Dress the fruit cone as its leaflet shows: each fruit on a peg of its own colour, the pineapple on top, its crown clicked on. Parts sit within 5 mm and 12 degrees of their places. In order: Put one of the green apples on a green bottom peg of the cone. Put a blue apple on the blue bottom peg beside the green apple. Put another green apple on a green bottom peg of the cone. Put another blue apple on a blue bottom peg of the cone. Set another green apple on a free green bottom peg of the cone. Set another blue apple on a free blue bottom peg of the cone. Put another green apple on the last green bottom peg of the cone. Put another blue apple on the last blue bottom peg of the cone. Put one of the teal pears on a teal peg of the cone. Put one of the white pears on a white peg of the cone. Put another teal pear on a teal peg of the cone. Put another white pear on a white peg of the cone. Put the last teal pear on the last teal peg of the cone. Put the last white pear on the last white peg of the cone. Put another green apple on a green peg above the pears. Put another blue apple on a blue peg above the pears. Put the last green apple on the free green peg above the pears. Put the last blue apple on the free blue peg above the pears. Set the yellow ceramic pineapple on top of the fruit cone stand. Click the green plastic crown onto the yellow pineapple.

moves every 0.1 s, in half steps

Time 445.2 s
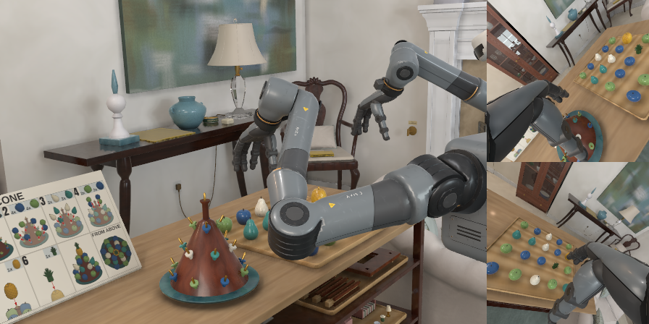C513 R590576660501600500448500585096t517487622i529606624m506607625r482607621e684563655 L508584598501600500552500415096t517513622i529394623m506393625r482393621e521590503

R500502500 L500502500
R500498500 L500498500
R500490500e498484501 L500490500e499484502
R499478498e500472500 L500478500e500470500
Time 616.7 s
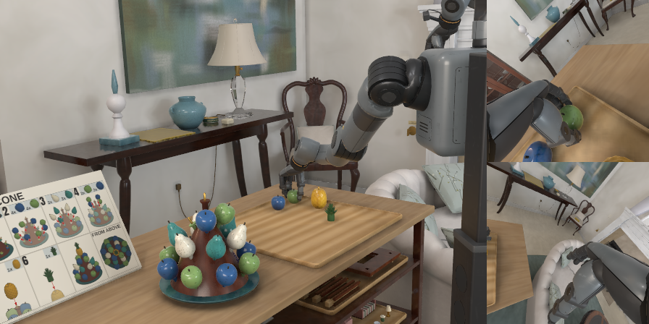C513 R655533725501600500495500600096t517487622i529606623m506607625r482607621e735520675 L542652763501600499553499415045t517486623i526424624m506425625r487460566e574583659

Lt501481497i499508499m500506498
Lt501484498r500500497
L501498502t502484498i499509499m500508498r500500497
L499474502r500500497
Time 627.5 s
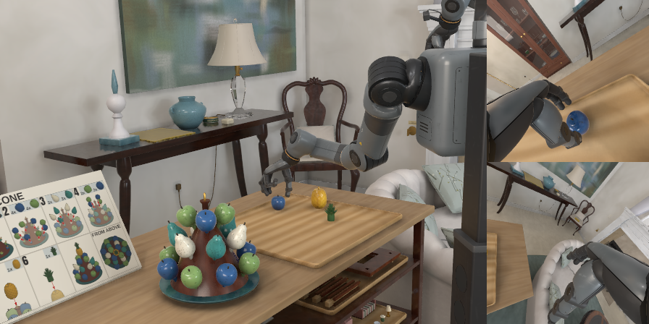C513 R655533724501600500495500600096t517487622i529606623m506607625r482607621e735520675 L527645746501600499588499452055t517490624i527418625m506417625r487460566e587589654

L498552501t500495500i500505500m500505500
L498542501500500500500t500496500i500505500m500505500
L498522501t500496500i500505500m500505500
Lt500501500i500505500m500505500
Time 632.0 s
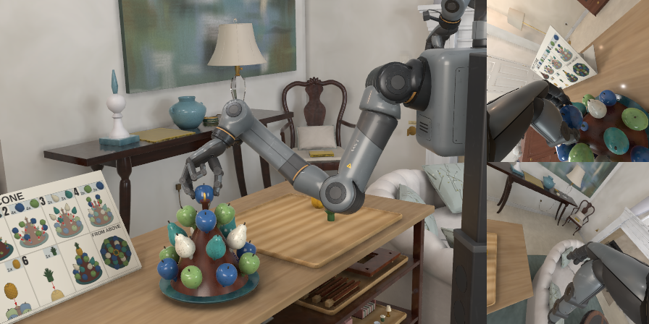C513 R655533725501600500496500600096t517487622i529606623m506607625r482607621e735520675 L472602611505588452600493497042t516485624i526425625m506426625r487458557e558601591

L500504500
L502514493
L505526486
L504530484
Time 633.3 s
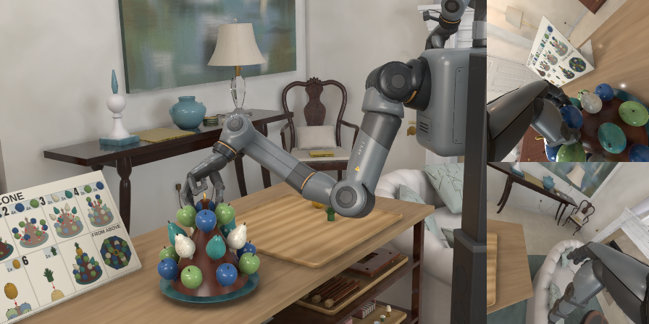C513 R655533725501600500495500600096t517487622i529606623m506607625r482607621e735520675 L472611607505588452600493496043t517486624i526425625m506426625r486457556e563603588

Lt500501500
L500500500502502499500t500501500i500498500m500498500
L501498502502502499500t500502500i500498500m500498500
L501494504t500505500i501493500m500493500r500501502
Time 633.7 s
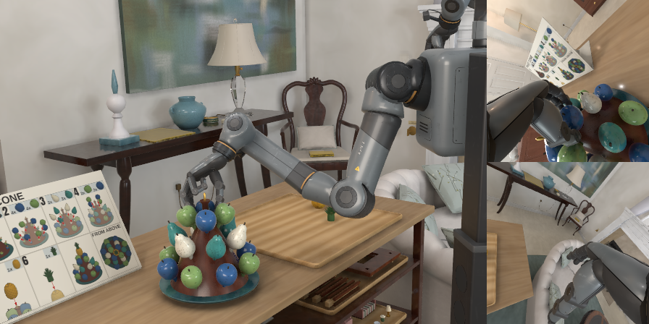C513 R655533725501600500495500600096t517487622i529606623m506607625r482607621e735520675 L472610607505588453599492494048t516487624i526422625m506423625r486457556e563603588

L500488508t500509500i501489500m500488500r500501505
L501480518501498502500t500510500i501488500m500487500r500501505
L504476532t500506500r500501505
L515482558502504499500r500501505
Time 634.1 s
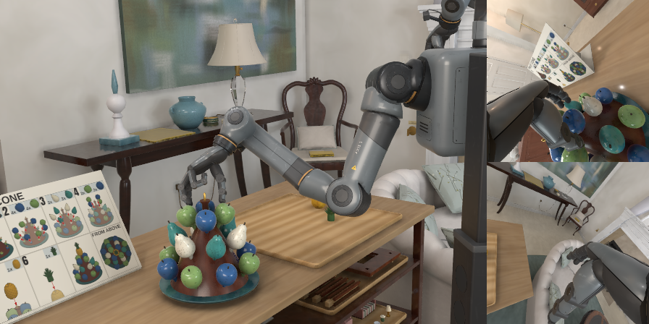C513 R655533724501600500495500600096t517487622i529606623m506607625r482607621e735520675 L473606611504588453600492495071t516497624i528410625m506410625r487458562e561602590

L527492582506510498500r500501504
L533504597508514498500r500501503
L538514598507516496500
L538518598509516496500
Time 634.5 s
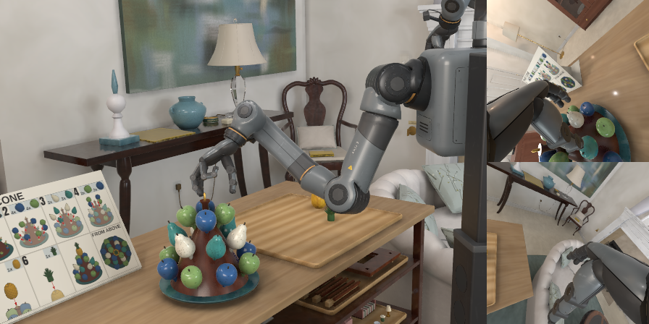C513 R655533725501600500496500600096t517487622i529606623m506607625r482607621e735520675 L480606631502590457598491485072t516498624i528409625m506409625r487460566e562604599

L538520598509516496500e507504533
L538520598509518496500
L538518598510518497500
L540518597510516497500
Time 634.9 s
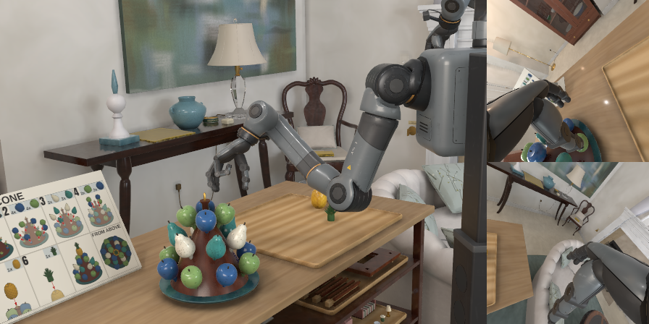C513 R655533724501600500496500600096t517487622i529606623m506607625r482607621e735520675 L489610653499593463595490471072t516498624i528409625m506409625r487460566e565605606

L541520595509516496500
L545520594509518496500
L547518593509518496500
L550518590510516497500
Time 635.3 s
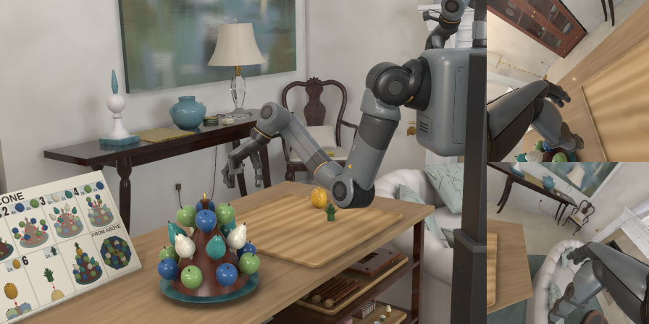C513 R655533725501600500496500600096t517487622i529606623m506607625r482607621e735520675 L499614674497595469590489458072t516498624i528409625m506409625r487460566e568605614

L554520587510516497500e511498528
L556518587509518496500e495496514
L558518586509518496500e496494516
L561520583509516496500e508496525
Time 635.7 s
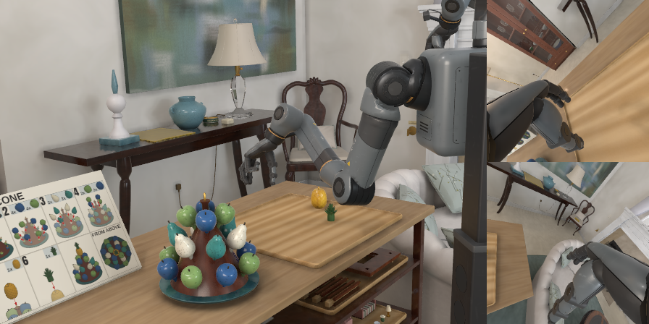C513 R655533725501600500496500600096t517487622i529606623m506607625r482607621e735520675 L510617691496597475585490448072t516498624i528409625m506409625r487460566e570605619

L565520582509516496500e504498522
L569518581510518497500e496496518
L568518577510518497500e504496522
L571520574509516496500e511496526
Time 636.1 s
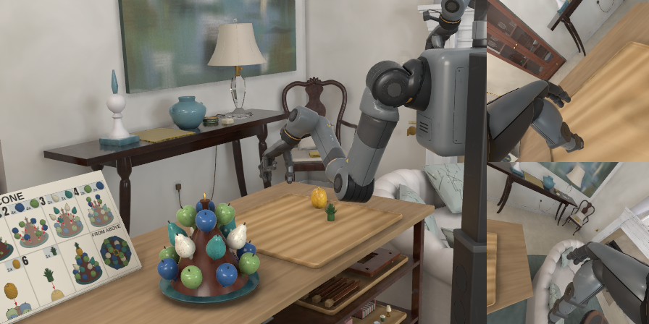C513 R655533725501600500496500600096t517487622i529606623m506607625r482607621e735520675 L527621711496598483576492436072t516498624i528409625m506409625r487460566e571604623

L574520576509516496500e498492523
L573520574509518496500e498490523
L573518572509518496500e510492529
L575518573509516496500e514492531
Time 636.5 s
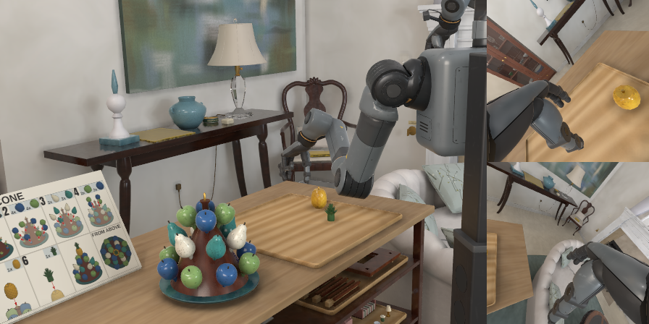C513 R655533725501600500495500600096t517487622i529606623m506607625r482607621e735520675 L543625727497599489567494426072t516498624i528409625m506409625r487460566e572602629

L575518573509516496500e504488532
L573522572512518497500e498486532
L567526565510518497500e506488530
L545532544507514496500
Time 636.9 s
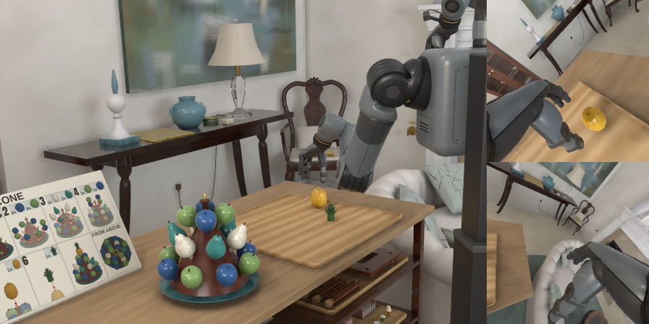C513 R655533725501600500496500600096t517487622i529606623m506607625r482607621e735520675 L560630743499600496556497417072t516498624i528409625m506409625r487460566e574600636

L520536522507508496500
L508528506506504498500
L502514499502502499500
hold
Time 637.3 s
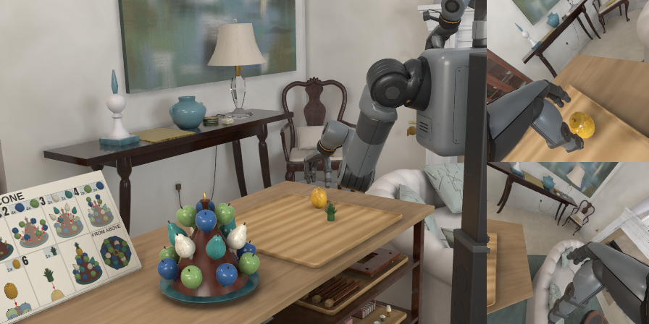C513 R655533725501600500496500600096t517487622i529606623m506607625r482607621e735520675 L563635746500600499553499415072t516498624i528409625m506409625r487460566e575600636

hold
hold
L498526501t500496500i500503500m500505500
L497548503
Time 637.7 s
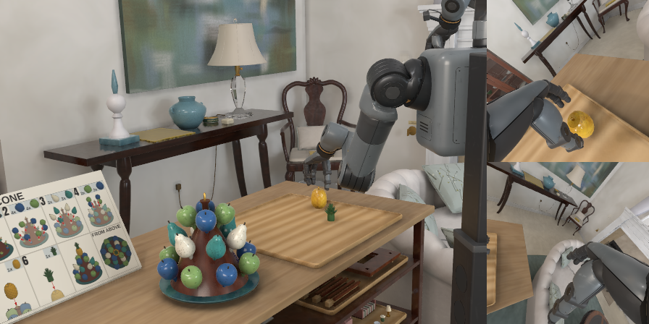C513 R655533725501600500495500600096t517487622i529606623m506607625r482607621e735520675 L563639746500600499553499415068t516496624i527410625m506411625r487460566e575600636

L499556502m500505500
L499552502t500496500i500503500m500505500
L500540500m500505500
L500522500t500496500i500503500m500505500
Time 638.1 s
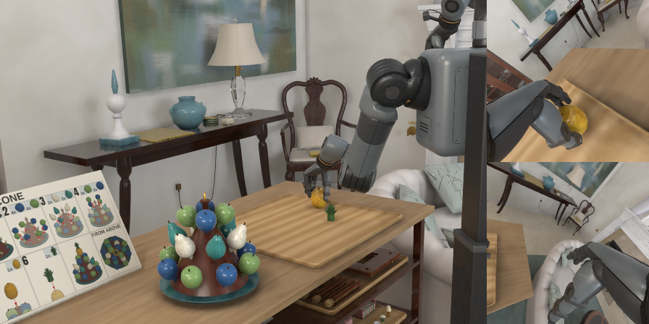C513 R655533725501600500495500600096t517487622i529606623m506607625r482607621e735520675 L563648746500600499553499415059t516492624i527414625m506418625r487460566e575600636

L500510500t500497500i500503500m500505500
Lt500496500i500503500m500505500
Li500504500m500506500
L500502500t500496500m500506500
